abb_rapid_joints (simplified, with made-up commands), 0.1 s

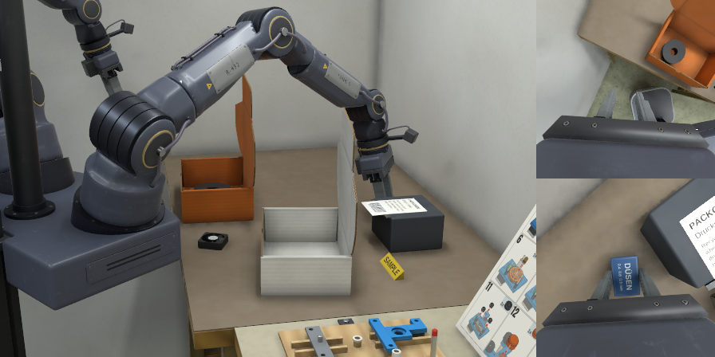R joints -7 68 -33 57 -4 49 66, 649 -316 882, 10 -24 -97, -93 -37 0, 46. L joints 36 -3 27 126 -16 39 -17, 371 270 1076, 29 -9 -95, -28 -96 0, 35. Torso joints 590. Base. Camera -647 -1164 1459, 69 64 -32, 68 -73 0
T_ROB_R: MoveAbsJ [-7.1,68.3,-32.7,57.3,-3.9,49.0,65.6], v10, fine, tool0;
T_ROB_R: g_MoveTo 46.4;
T_ROB_L: MoveAbsJ [35.6,-3.4,27.2,125.7,-16.0,38.9,-16.6], v10, fine, tool0;
T_ROB_L: g_MoveTo 35.3;
Set_torso [590.4];
Set_base [0.0,0.0,0.0];

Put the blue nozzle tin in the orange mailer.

T_ROB_R: MoveAbsJ [-8.7,65.1,-33.2,58.6,-4.2,51.1,65.2], v200, fine, tool0;
T_ROB_R: g_MoveTo 43.5;
T_ROB_L: MoveAbsJ [35.6,-3.4,27.2,125.7,-16.0,38.9,-16.5], v10, fine, tool0;
Set_base [0.0,0.1,0.0];
